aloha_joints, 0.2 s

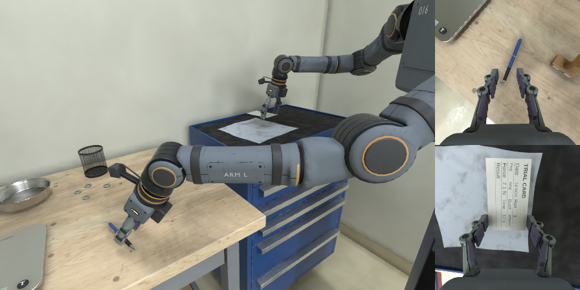R joints -4 66 108 55 -84 54, 460 -453 121, 21 -13 -97, -59 -80 -2, 76. L joints 44 8 45 15 -54 -16, 753 271 44, 58 -8 -81, -13 -99 0, 38. Torso joints 835. Camera 447 629 416, 22 -90 -38, -97 -22 -5
[0.770, 0.135, 0.777, 0.266, -0.938, -0.284, 0.36, -0.068, 1.154, 1.893, 0.959, -1.467, 0.937, 0.71, 0.835]

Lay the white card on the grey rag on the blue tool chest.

[0.771, 0.134, 0.775, 0.263, -0.936, -0.283, 0.36, -0.120, 1.135, 1.879, 0.945, -1.461, 0.954, 0.71, 0.835]
